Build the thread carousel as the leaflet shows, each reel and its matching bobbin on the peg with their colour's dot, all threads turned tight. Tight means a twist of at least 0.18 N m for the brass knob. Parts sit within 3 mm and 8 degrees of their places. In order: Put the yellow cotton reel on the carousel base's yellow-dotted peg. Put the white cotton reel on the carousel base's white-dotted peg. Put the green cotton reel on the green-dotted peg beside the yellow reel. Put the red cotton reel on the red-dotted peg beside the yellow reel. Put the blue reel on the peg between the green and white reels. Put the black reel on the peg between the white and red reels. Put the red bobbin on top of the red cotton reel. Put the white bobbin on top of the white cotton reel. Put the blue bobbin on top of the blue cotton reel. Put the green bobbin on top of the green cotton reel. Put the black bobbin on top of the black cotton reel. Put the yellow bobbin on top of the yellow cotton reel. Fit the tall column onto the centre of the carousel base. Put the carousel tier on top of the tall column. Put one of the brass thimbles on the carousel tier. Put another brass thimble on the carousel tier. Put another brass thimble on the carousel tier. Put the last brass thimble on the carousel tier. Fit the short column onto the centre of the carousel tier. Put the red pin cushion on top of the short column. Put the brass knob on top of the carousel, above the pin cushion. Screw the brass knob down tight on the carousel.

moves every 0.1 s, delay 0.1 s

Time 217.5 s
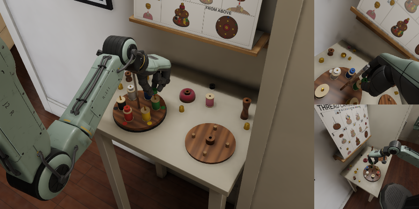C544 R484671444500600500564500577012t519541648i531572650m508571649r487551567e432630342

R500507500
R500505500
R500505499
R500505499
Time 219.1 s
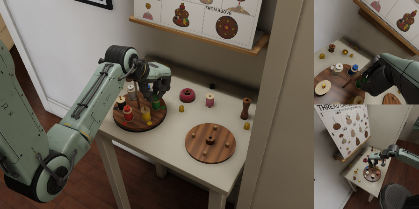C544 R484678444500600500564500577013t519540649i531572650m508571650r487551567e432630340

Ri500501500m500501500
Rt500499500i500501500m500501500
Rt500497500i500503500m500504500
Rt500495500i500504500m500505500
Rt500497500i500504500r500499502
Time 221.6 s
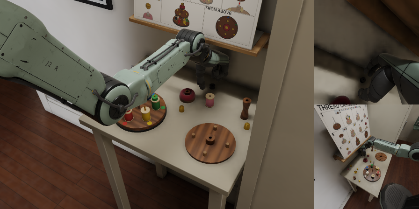C544 R533688470499600500573501568052t520521648i531592650m508592650r487549580e462618379

hold
hold
hold
R500507500
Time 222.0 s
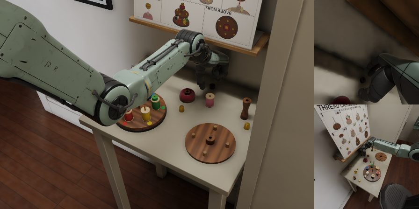C544 R533688470500600500573500568052t520521648i531592650m508592650r487549580e461618378

R500513500
R500513500
R499510499
R499507499
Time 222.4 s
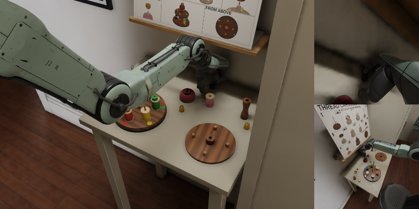C544 R533693470500600500573500568052t520521648i531592650m508592650r487549580e462618379

R500504499
R500501500
hold
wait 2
Rt500504500i500496500m500497500
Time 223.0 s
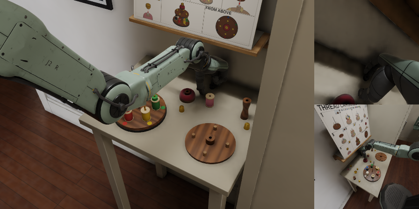C544 R533694470500600500573500568052t520521648i531591650m508592650r487549580e462618379

Rt500507500i500493500m500493500
Rt500510500i500490500m500490500
Rt500504500i500494500m500495500
Rt500503500i500495500m500495500
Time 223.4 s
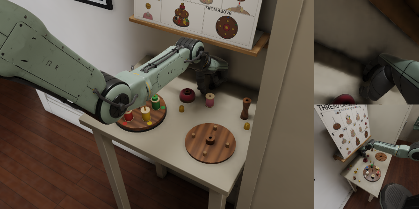C544 R533694470500600500573500568036t520528648i531584650m508584650r487549580e462618379

R500500500t500502500
Rt500503500
Rt500501500i500498500
Rt500504499i500497499m500497499r500500498
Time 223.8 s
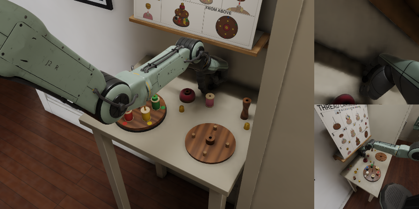C544 R533694469500600500573500568031t520530648i531580650m508581650r487549580e462618379

Rt500508499i499495499m500495499r500500496
Rt500509498i499494499
Rm500497499r500500496
Rt499497501i501500501m500500501r500500504
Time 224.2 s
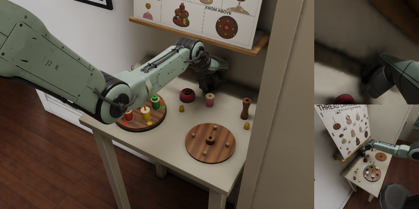C544 R533694469500600500573500568018t520538647i530575649m508576649r487549576e462618379

Rt499498502i501499501m500497501r500500504
Rt500502502i501497501
Rt500503501i500495500m500496501
Rt500505500i500495500m500495500
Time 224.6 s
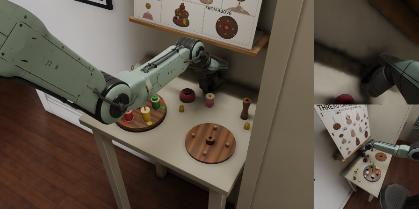C544 R533694470500600500573500568016t519538649i531573650m508573650r487549579e462618379

Rt500502499i500498499m500500499
Rt500506498i499498499m500499499r500500499
Rt501510497i499497498m500498498r500500496
Rt501511497i499496498m500496498
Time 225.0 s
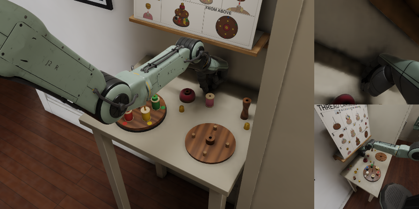C544 R533694469500600500573500568013t519539648i531571650m508573650r487549579e462618379

Rr500500496
R500499499t501509498i499495499r500500497
R498492499r500500497
R496484498r500501497
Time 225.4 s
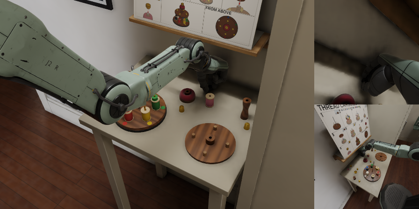C544 R532694469500600500573500568012t520541648i531571650m508572649r487549574e462618379

R489478494
R481476488r500501497
R472476483500498500500
R466476480499494500500r500501497
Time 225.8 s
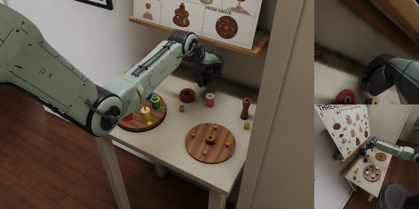C544 R526684466500600501573499568012t520541648i531571650m508572649r487550570e457621374

R462478480499489500500
R460480482498486500500
R457481488498484500500r500501499
R455482496499483499500
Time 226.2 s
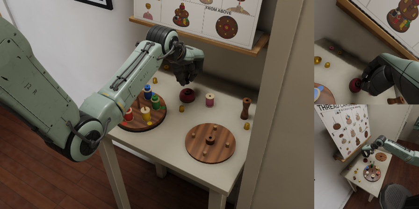C544 R509674458502600500560499580012t520541648i531571650m508572649r487551568e446627362

R456482505499483499500
R456481512498484500500
R457480516498484500500
R459480518499483500500
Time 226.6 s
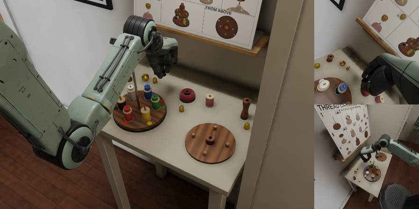C544 R489665461504600499539499592012t520541648i531571650m508572649r487552568e441628358

R460478513500483500500
R460478506500484500500
R464485496499486499500
R469493487499488499500
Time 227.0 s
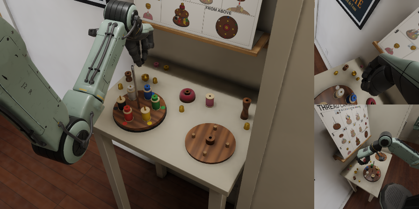C544 R472656466507600500515499599012t520541648i531571650m508572649r487552568e440628360

R473505478500491500500
R475516471500495501500
R480522470500498501500
R486523473
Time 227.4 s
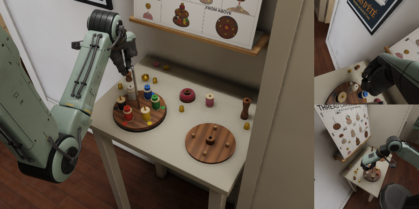C544 R460660456507600500504500600012t520541648i531571650m508572649r487552568e435630350

R491521479
R494516485
R496512489
R497510492
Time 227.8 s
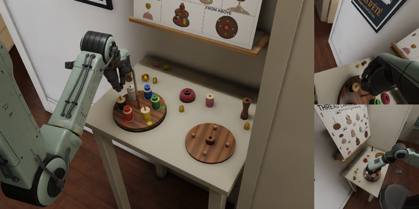C544 R456668447507600500504500600012t520541648i531571650m508572649r487552568e431630338

R498508495
R499505499
R500503500
hold
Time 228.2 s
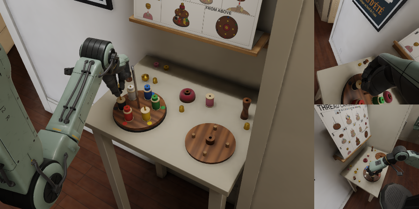C544 R455671446507600500504500600012t520541648i531571650m508572649r487552568e430630335

hold
hold
R500503499
R499507499
R499508500
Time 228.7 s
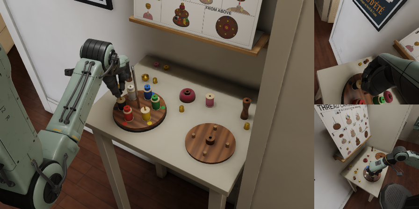C544 R455672445507600500504500600012t520541648i531571650m508572649r487552568e430630334

R500506500
R500504500
R500504500
hold
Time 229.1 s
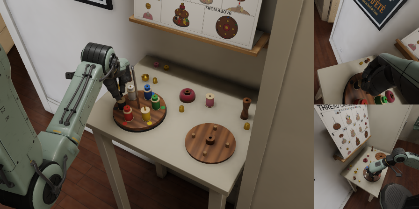C544 R455675446507600500504500600012t520541648i531571650m508572649r487552568e430630334

hold
R500500500m499497499
hold
R500501500
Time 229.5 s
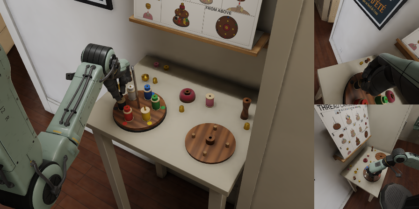C544 R455675446507600500504500600012t519541648i531571650m508572649r487552568e430630334

R501504500
R501507500
R500507500
R500505500t501506498i500496498m500498499
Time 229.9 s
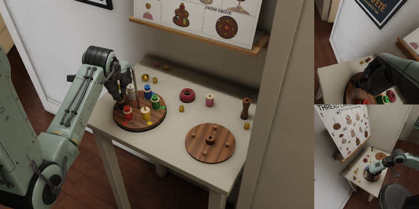C544 R455677445507600500504500600012t520541648i531571650m508572649r487552568e430630334

Rt500502500i500499500m500499500
R500501500t500499500i500501500m500501500
R500501500
Rt500499500i500501500m500501500
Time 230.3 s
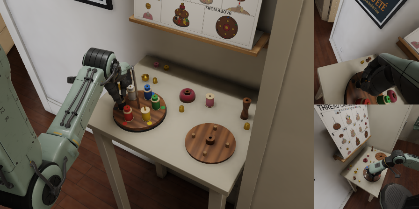C544 R455678445507600500504500600014t519539649i531572650m508573650r487552568e430630333

Ri500501500m500501500
Rt500497500i500504500m500503500
Rt500495500i500506500m500505500r500499503
Rr500499506
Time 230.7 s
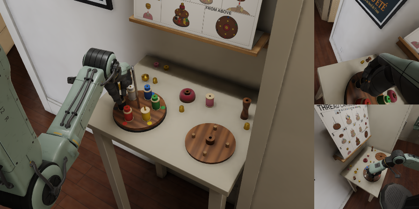C544 R455678445507600500504500600018t519538649i531574650m508575649r487552568e430630333

Rr500499506
R500494500m501500500r500499507
R500486500500499499500r500499506
R501483506500499496500r500498505
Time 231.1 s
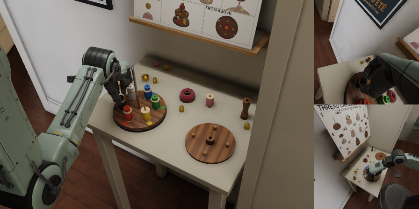C544 R455677445507600500504500600025t519534649i531578650m508579649r487550576e430630333

R502485514500498493500
R503489522500497491500
R505492528500497489500
R505493527500497490500
